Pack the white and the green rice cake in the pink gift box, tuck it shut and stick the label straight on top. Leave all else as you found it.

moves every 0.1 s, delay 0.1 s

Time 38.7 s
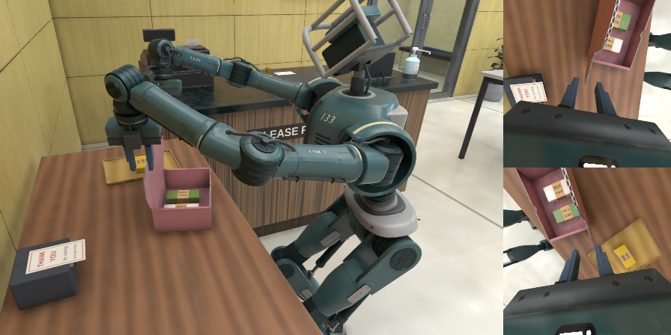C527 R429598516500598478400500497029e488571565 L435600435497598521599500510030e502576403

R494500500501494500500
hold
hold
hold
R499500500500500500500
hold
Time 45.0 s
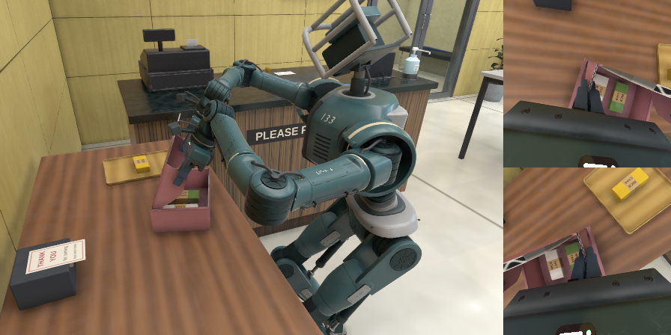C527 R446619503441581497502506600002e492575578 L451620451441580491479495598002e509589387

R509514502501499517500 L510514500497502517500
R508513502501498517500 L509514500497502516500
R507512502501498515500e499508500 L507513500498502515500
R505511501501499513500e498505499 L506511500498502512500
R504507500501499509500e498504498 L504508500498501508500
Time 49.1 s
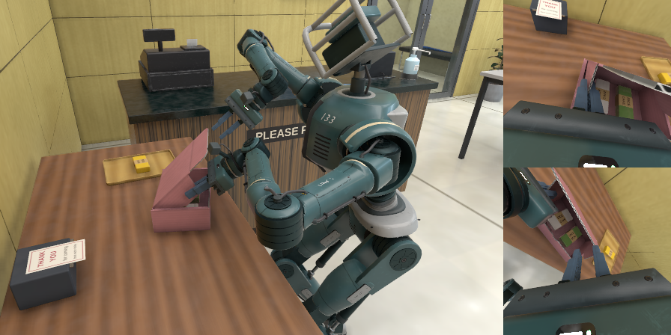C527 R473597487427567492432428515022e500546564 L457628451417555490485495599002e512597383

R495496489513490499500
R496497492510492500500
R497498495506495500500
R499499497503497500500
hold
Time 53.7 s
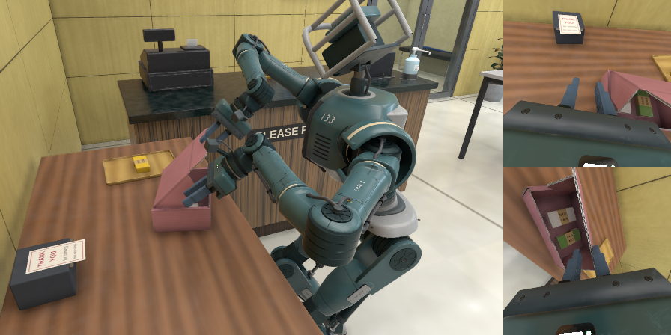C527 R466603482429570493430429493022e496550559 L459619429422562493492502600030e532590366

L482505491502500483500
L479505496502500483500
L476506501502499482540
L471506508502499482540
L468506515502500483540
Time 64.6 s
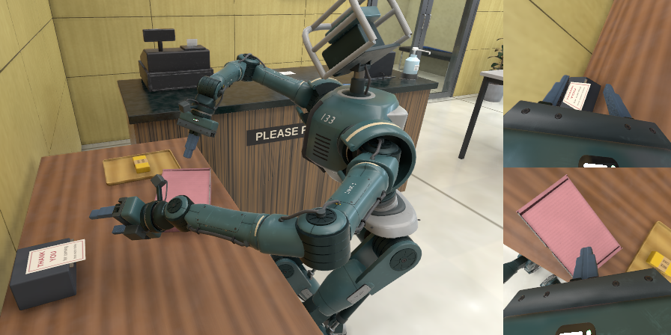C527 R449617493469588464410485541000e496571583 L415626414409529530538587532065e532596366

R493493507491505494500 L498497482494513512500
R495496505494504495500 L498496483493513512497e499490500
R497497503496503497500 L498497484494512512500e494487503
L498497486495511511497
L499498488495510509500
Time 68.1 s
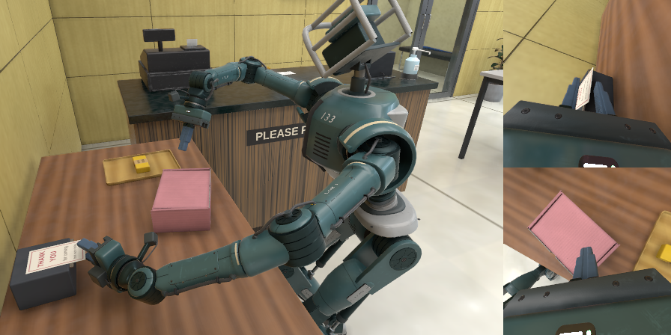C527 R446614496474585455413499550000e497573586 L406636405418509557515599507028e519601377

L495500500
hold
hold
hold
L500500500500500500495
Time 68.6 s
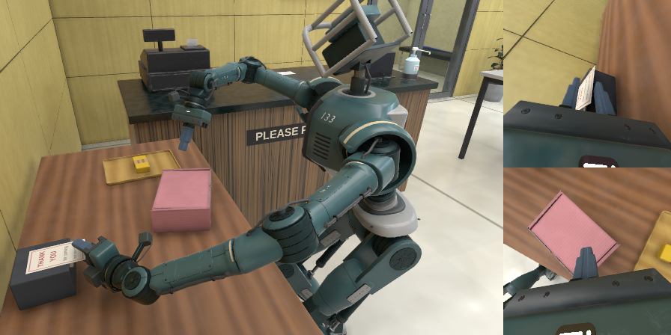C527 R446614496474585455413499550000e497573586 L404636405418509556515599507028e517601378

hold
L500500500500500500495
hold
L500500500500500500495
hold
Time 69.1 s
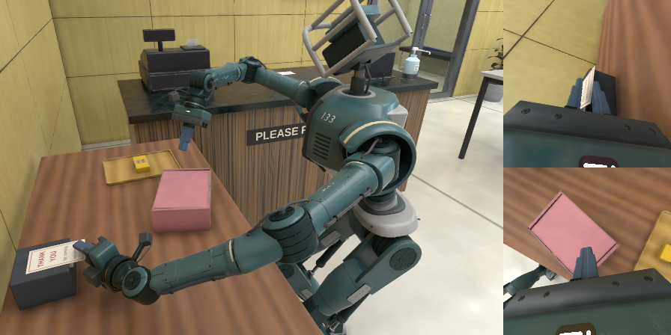C527 R446614496474585455413499550000e497573586 L404636405418509557515599507013e517601378

L500500500500500500496
hold
L500500500500500500497
hold
hold
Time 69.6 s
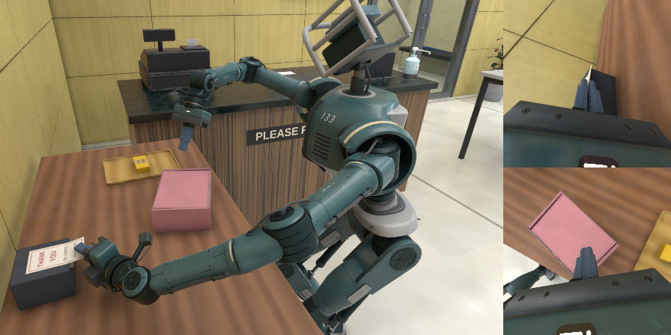C527 R446614496474585455413499550000e497573586 L404636405418509557516599507000e517601378

hold
hold
hold
hold
hold
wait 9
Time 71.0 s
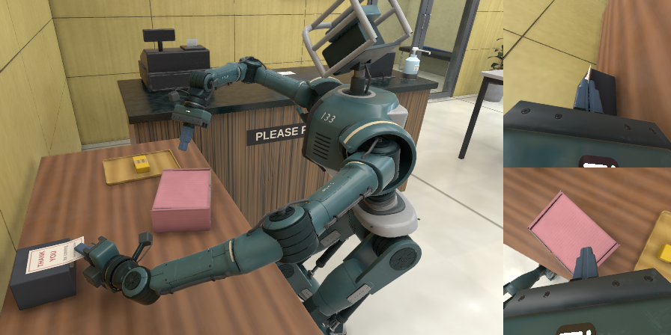C527 R446614496474585455413499550000e497573586 L404636405418509557515599507000e517601378

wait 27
L500498500
L500495500
L500491500
L500486500
L500477500500501499500
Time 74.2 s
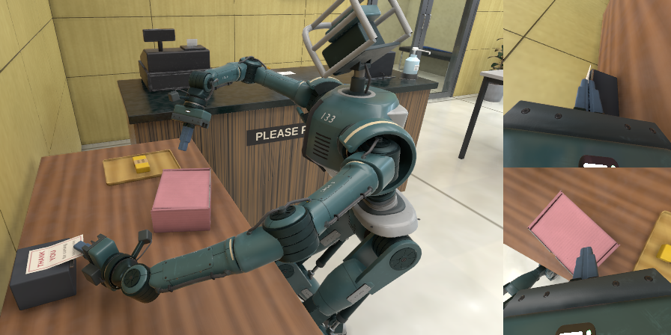C527 R446614496474585455413499550000e497573586 L404633405418509556515599507000e518599377

L500470500
L502467502
L505469506500501500500
L512475514500502500500
L519483524500503500500
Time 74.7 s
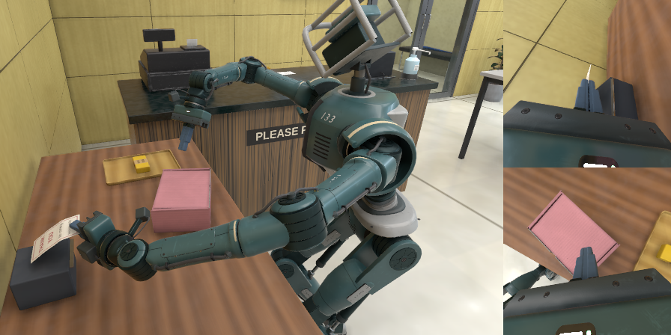C527 R446614496474585455413499550000e497573586 L405617407419509558516598507000e522589373

L526492533500504500500
L531498539500505500500e517495488
L534502542500506500500e514499490
L535503543500506500500
L534503543500506500500
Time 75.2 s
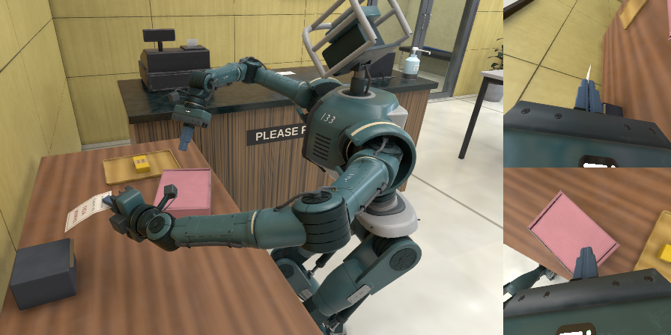C527 R446614496474585455413500550000e497573586 L420615426424509564517598506000e530588367

L534503543500506500500
L534503543500506500500
L535503544500506500500
L535503543500506500500
L534503543500506500500
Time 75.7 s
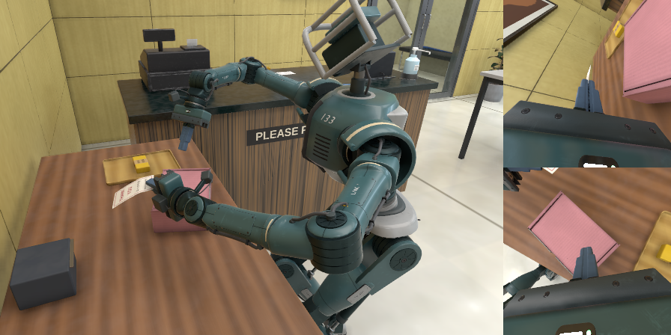C527 R446614496474585455413499550000e497573586 L439616450431510572517598503000e534598364

L535503544500506500500
L534503543501506500500
L530502537501505501500
L526501532500504501500
L519501523500503500500
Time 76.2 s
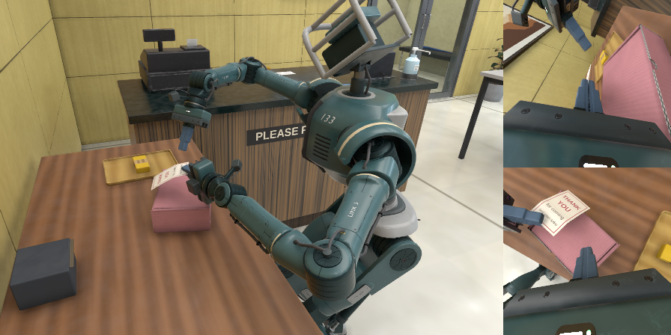C527 R446614496474585455413499550000e497573586 L456618472438509578517599502000e534617369

L512500514
L505500507501502500500
L502500503500501500500
L500501500
hold
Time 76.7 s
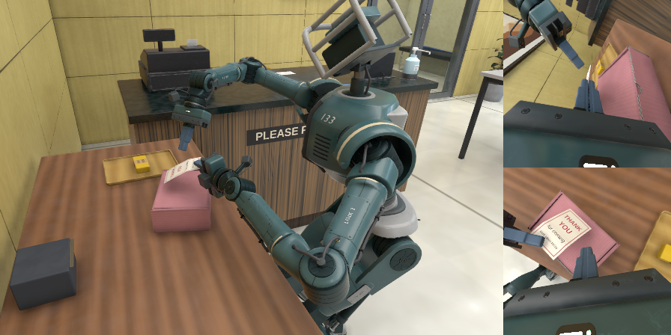C527 R446614496474585455413499550000e497573586 L461618477440509580517598501000e534620371

hold
L500502499
L500506499
L501512499500501499500
L501517499501501498500
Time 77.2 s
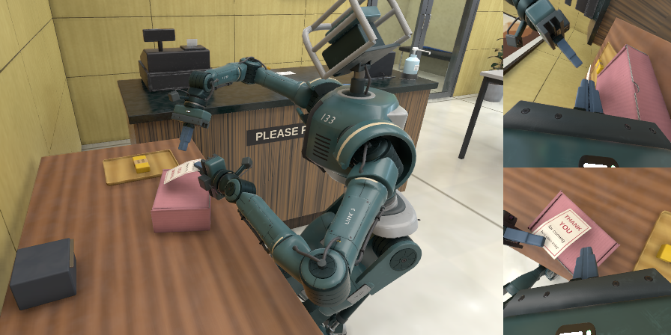C527 R446614496474585455413499550000e497573586 L461620477441510580518598501000e534620371

L500520498501501495500
R500500499 L500521499501501492500
R500502497 L499519499500500488500
R500504493 L499517499500500485500
R500507486 L499514500501500485500
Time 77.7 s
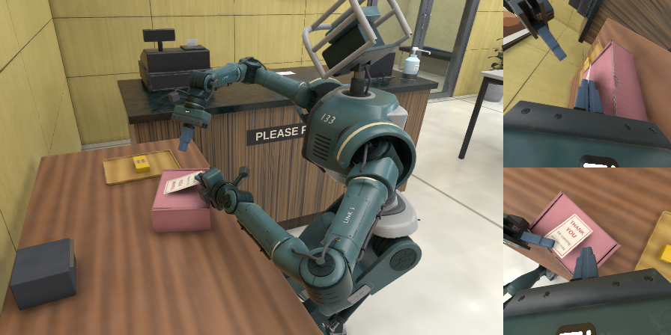C527 R446615495474585455413499550000e496573585 L461631476444519581535594503000e533617370

R501509479499501499500 L499511500501500486500
R501512474 L499508500501500489500
R501515471 L499504499500500493500
R500515472
R500515475 L500502500
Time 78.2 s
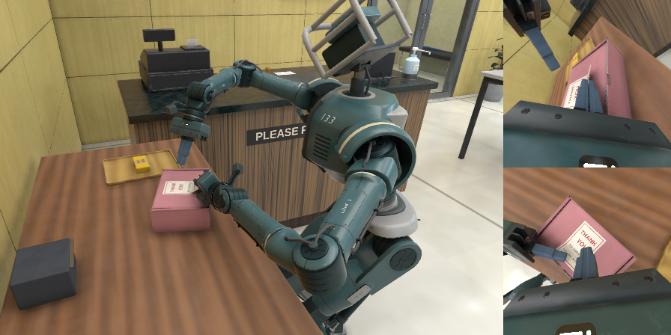C527 R446621481474585454414501550000e491575575 L460634476448527581550586504000e530611370

R500517481 L500501500
R500519487500501500500e495503489
R500518493
R501515497
R500511499
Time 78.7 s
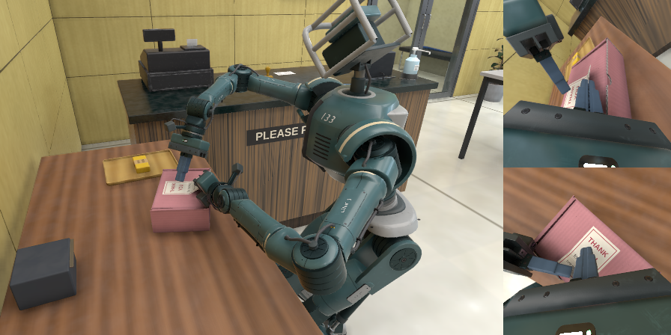C527 R446631475474585455414501551000e488577569 L460634476448527581550587504000e530611370

R500507500
hold
hold
R500500500
hold
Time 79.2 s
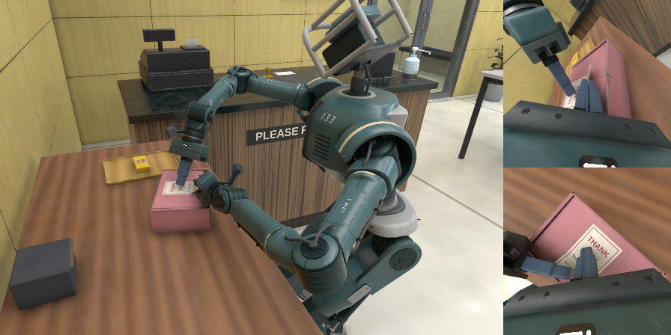C527 R446633475474585454414501551000e488578569 L460634476448527581550587504000e530611370

L500501500
R500501500
R500503500
R500505500499500501500
R499505500
R499505500
R499505500
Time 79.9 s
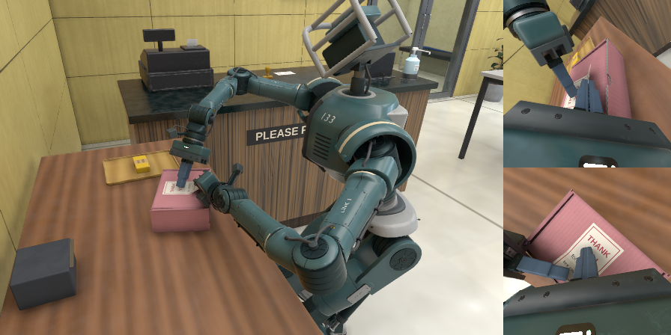C527 R446634475473584454414500551000e488579570 L460634476448527581550587504000e530611370

R500500500 L500500500
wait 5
R500501500
R500502500501500500500 L500500500500500500514
R500504500
L499499500
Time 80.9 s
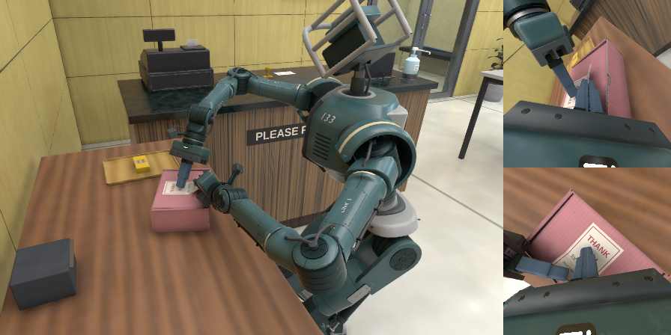C527 R446634475473585454414500551000e488579570 L460634476448527581550587504008e530611370

L500501500
L500501500
L500500500
hold
L501499500
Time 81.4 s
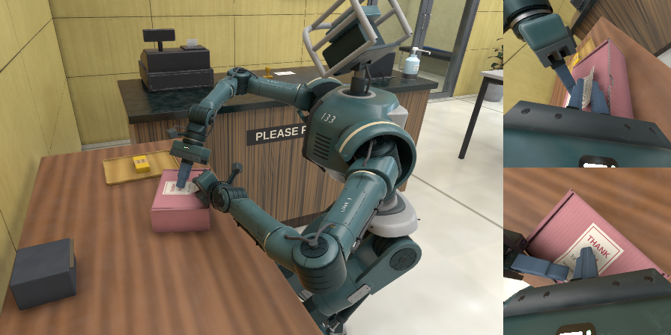C527 R446634475473585454414500551000e488579570 L460633476448527581550587504014e530611370

L503498500
L507495499
L511492497
L511489491
L510488485
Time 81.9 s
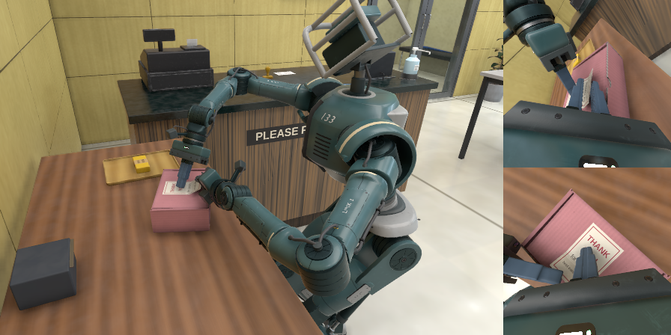C527 R446634475473585454414500551000e488579570 L464631475448527581550587504014e533610367

L507489483
R499503500 L504493484
R499502500 L501494486
R499501500 L501494486
R499500500 L501493485500500500540e509479493
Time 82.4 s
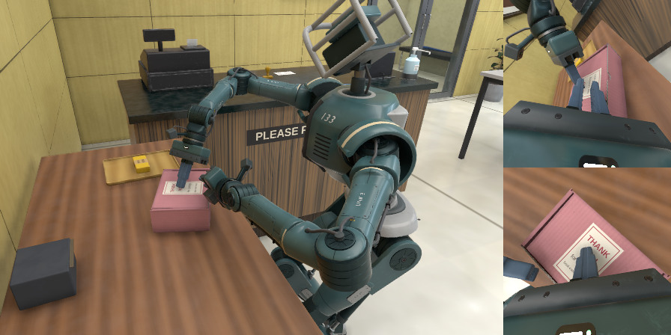C527 R446634475473585454414500551000e488579569 L467626467448527581550587504014e539598362

R496497500 L501490480500500500540e518497492
R492494500 L502487472500500500540e528511490
R490493499 L503484466500501500534e533512489
R487496498 L504483466e530504491
R485500498 L502484470
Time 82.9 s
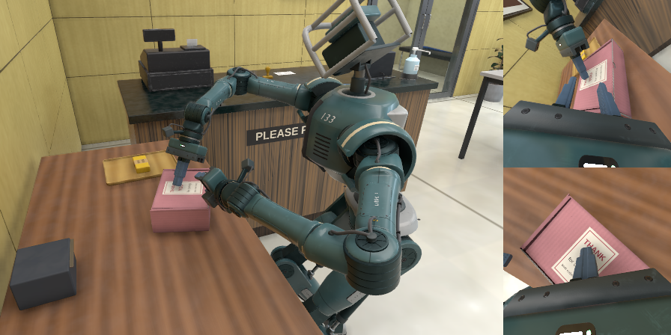C527 R443632475473585455414500551000e487579568 L468619452448527581550587504049e553599357

R487506499 L501488479
R491508500 L501493488
R496507500 L500497495
R499505500
hold
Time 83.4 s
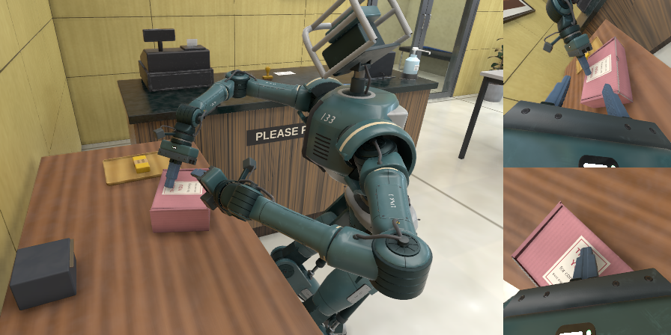C527 R438634474473585454414500551000e487581566 L469614444448527581550587503060e558598356

R500504500
R500501500
R503497500
R510491501 L500500500
R518486502
R528488503
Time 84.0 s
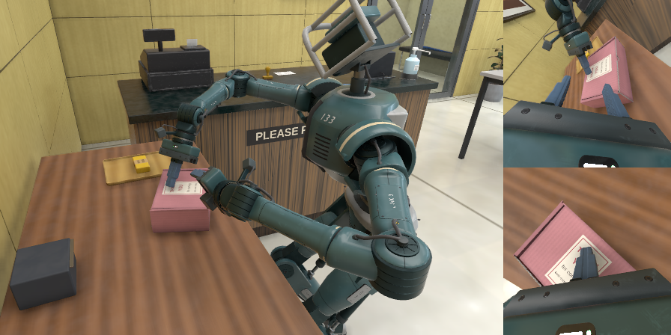C527 R441632475473585454414500551000e487579568 L468615444448527581550587504060e558598356

R534493503
R532503502
R525510502
R515514501e501500503
R507514501
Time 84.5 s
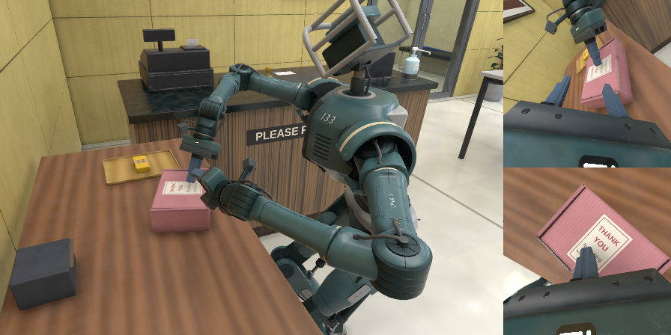C527 R456632476473585454414500551000e489577573 L468614444448527581550587503060e558598356

R502510500
R501507500
hold
hold
hold
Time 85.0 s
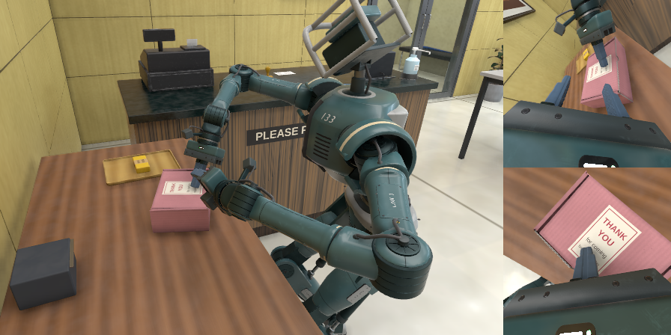C527 R457635476472584454414500551000e489577573 L469614444448527581550587503060e558598356

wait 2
R500499500
R500492501
R498483504
R495477510500500501540
R492473519500500501540
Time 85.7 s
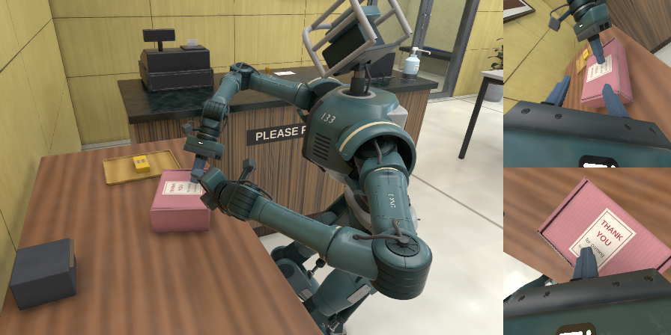C527 R456629478472585454414499551002e491575575 L468614444448527581550587504060e558598356

R489471528500500500540
R485470535500500499540
R483471540500500499540
R484473538
R487477533
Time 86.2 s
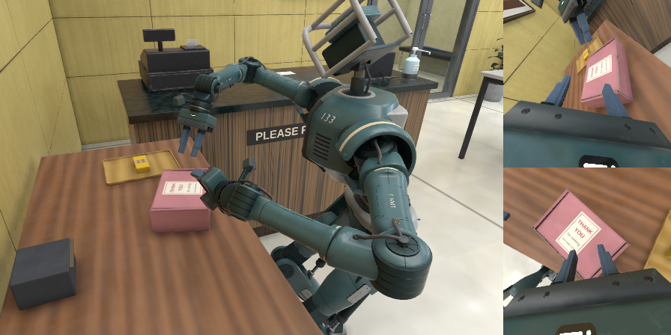C527 R449613497473585454414500551048e498573588 L468614444448527581550587503060e558598356

R490484523501500500500
R494490514
R497496506
R499499502
hold
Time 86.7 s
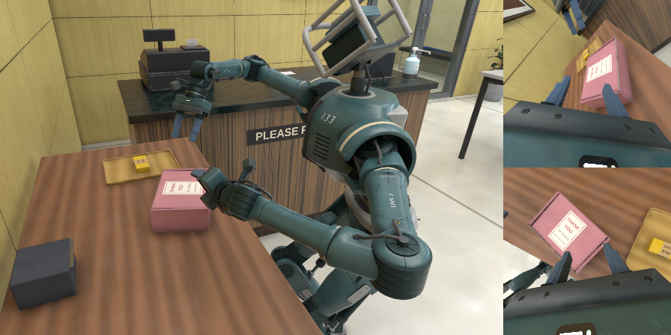C527 R446608504473585455414500551060e501572591 L468614444448527581550587503060e558598356

hold
hold
hold
hold
hold
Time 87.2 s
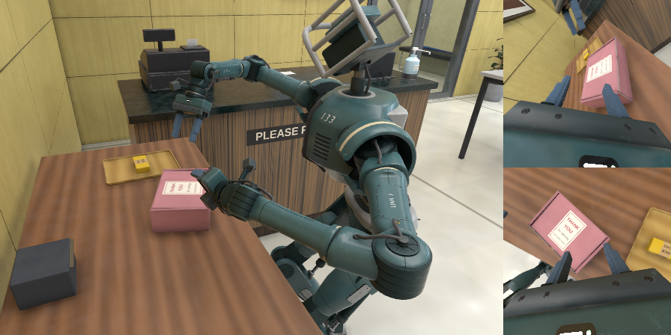C527 R446608504473585455414500551060e501572591 L468614444448527581550587503060e558598356

hold
hold
hold
hold
hold
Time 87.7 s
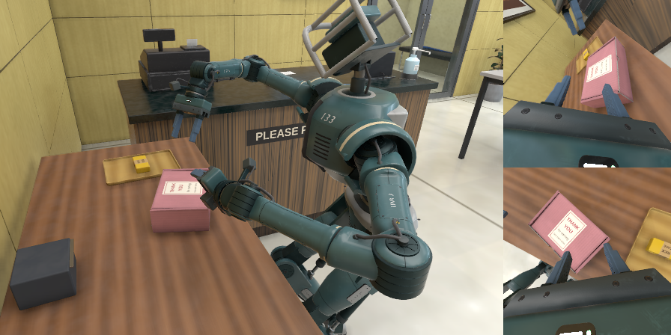C527 R446608504473585455414500551060e501572591 L468614444448527581550587503060e558598356

done
